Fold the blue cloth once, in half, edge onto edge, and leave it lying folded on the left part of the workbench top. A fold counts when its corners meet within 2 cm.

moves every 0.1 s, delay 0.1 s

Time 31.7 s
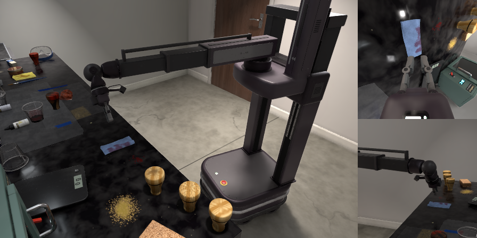C532 R428629452533581451545441433014e436589486

R510499515500500500540
R515500521
R518500524500500500540
R517500522500500500533
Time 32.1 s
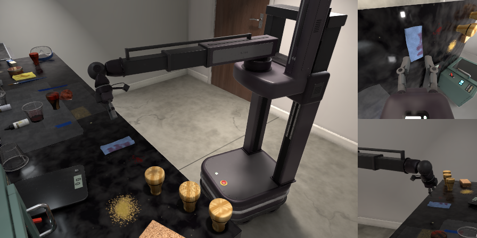C532 R432629458533581451545441433037e439589491

R513499518
R507500510
R502500503
hold
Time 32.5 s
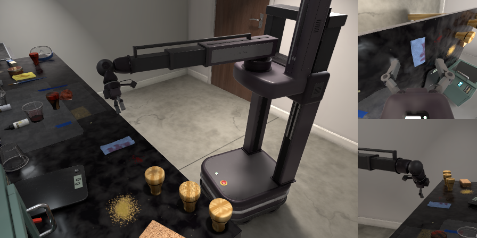C532 R437628465533581451545441433070e445589498

hold
hold
hold
hold
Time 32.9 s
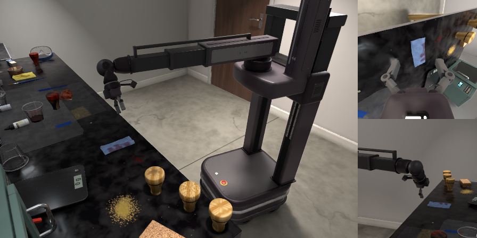C532 R437628465533581451545441433070e445589498

hold
hold
hold
hold
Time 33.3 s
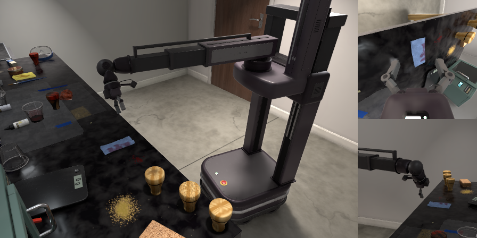C532 R437628465533581451545441433070e445589498

done
